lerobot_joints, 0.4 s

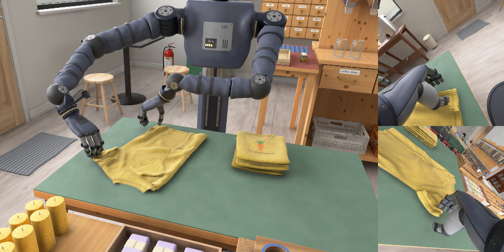R joints 58 58 -75 59 126 -60 -85, 562 -404 32, 3 7 -100, 41 91 7, 40, tips 15 19 124, 21 74 125, 4 74 125, -13 75 122, -27 77 109. L joints 55 -7 -92 88 61 -54 0, 289 -245 33, -9 1 -100, 8 100 0, 40, tips 15 -20 125, 21 -74 126, 4 -74 125, -12 -75 121, -28 -77 110. Torso joints 697. Base. Camera 1471 15 583, -90 -8 -43, -11 99 3
{"right_j1.pos": 58.3, "right_j2.pos": 58.4, "right_j3.pos": -75.0, "right_j4.pos": 58.9, "right_j5.pos": 126.3, "right_j6.pos": -60.1, "right_j7.pos": -85.0, "right_grip.pos": 42, "right_thumb_x.pos": 15.0, "right_thumb_y.pos": 19.1, "right_thumb_z.pos": 124.2, "right_index_x.pos": 21.1, "right_index_y.pos": 74.2, "right_index_z.pos": 125.1, "right_middle_x.pos": 4.0, "right_middle_y.pos": 74.0, "right_middle_z.pos": 125.1, "right_ring_x.pos": -12.9, "right_ring_y.pos": 75.1, "right_ring_z.pos": 121.6, "right_little_x.pos": -27.5, "right_little_y.pos": 76.6, "right_little_z.pos": 109.4, "left_j1.pos": 55.2, "left_j2.pos": -6.6, "left_j3.pos": -91.6, "left_j4.pos": 87.7, "left_j5.pos": 60.5, "left_j6.pos": -54.1, "left_j7.pos": -0.3, "left_grip.pos": 42, "left_thumb_x.pos": 14.7, "left_thumb_y.pos": -19.5, "left_thumb_z.pos": 124.8, "left_index_x.pos": 20.9, "left_index_y.pos": -74.4, "left_index_z.pos": 125.7, "left_middle_x.pos": 4.0, "left_middle_y.pos": -74.4, "left_middle_z.pos": 125.4, "left_ring_x.pos": -12.3, "left_ring_y.pos": -75.1, "left_ring_z.pos": 121.5, "left_little_x.pos": -27.5, "left_little_y.pos": -76.9, "left_little_z.pos": 109.7, "t1.pos": 696.8, "forward.pos": 0.0, "left.pos": 0.0, "turn_left.pos": 0.0}

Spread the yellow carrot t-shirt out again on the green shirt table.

{"right_j1.pos": 59.3, "right_j2.pos": 59.5, "right_j3.pos": -74.6, "right_j4.pos": 59.7, "right_j5.pos": 125.8, "right_j6.pos": -61.3, "right_j7.pos": -84.0, "right_grip.pos": 42, "right_thumb_x.pos": 15.1, "right_thumb_y.pos": 18.9, "right_thumb_z.pos": 124.3, "right_index_x.pos": 21.0, "right_index_y.pos": 74.3, "right_index_z.pos": 125.0, "right_middle_x.pos": 4.1, "right_middle_y.pos": 74.1, "right_middle_z.pos": 125.1, "right_ring_x.pos": -12.9, "right_ring_y.pos": 75.2, "right_ring_z.pos": 121.6, "right_little_x.pos": -27.5, "right_little_y.pos": 76.8, "right_little_z.pos": 109.4, "left_j1.pos": 56.2, "left_j2.pos": -7.5, "left_j3.pos": -90.8, "left_j4.pos": 88.2, "left_j5.pos": 60.9, "left_j6.pos": -55.4, "left_j7.pos": 0.7, "left_grip.pos": 42, "left_thumb_x.pos": 14.8, "left_thumb_y.pos": -19.2, "left_thumb_z.pos": 124.8, "left_index_x.pos": 20.8, "left_index_y.pos": -74.5, "left_index_z.pos": 125.7, "left_middle_x.pos": 4.0, "left_middle_y.pos": -74.5, "left_middle_z.pos": 125.4, "left_ring_x.pos": -12.3, "left_ring_y.pos": -75.3, "left_ring_z.pos": 121.4, "left_little_x.pos": -27.5, "left_little_y.pos": -77.1, "left_little_z.pos": 109.7, "t1.pos": 696.8, "forward.pos": 0.0, "left.pos": 0.0, "turn_left.pos": 0.0}
